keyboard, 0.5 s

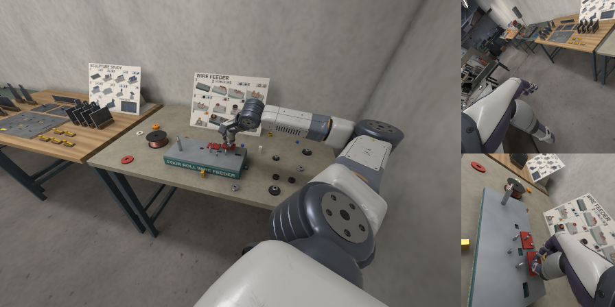R -11 419 573, -1 99 11, -61 -10 79, 0, tips 15 37 124, 16 55 125, 7 45 63, -10 43 56, -22 42 51. L -591 -65 -114, 0 100 0, 81 0 -58, 96, tips 15 12 123, 21 -106 124, 4 -106 125, -13 -107 122, -28 -104 102. Base. Head -55 40. Camera 509, 0 64 77, 100 0 0

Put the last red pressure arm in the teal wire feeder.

R> f12
